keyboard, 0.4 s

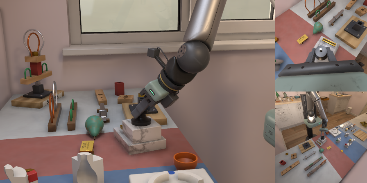R 7 287 839, -55 73 40, 58 0 81, 37. Base. Camera 1170, 0 27 96, 100 1 0

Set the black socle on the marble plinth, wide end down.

> f1 s1 z17
